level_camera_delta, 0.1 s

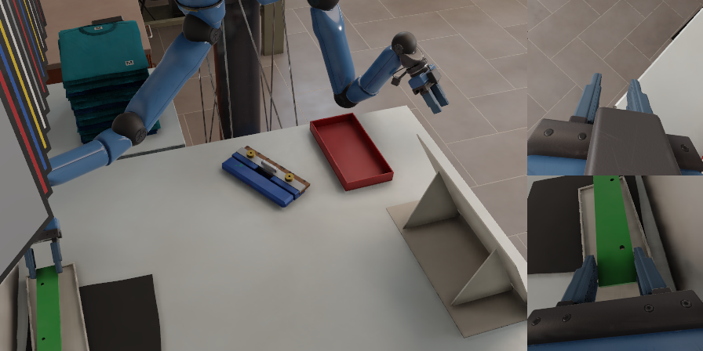R -525 1122 804, 24 57 -78, -96 0 -29, 49. L 548 1085 1402, 55 71 -44, -63 0 -77, 37. Camera 1186, 0 70 71, 100 0 0

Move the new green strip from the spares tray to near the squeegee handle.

R500477500499500500490 L500478500
